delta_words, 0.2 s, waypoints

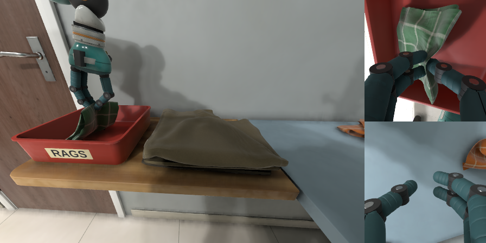R 481 12 110, 0 100 -1, 51 0 86, 21, tips 0 -19 146, 12 18 146, -12 18 147. L -248 101 329, -25 97 1, 97 25 -3, 0, tips 0 10 145, 12 -5 146, -12 -4 146. Base. Head 30 25. Camera 171, 0 42 91, 100 0 0

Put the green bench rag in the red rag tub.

R right 0 close 1t500500500i500500501m500500500 L right 10 down 7 near 1 tipaway 0t500472483i500522488m500522488 E499500
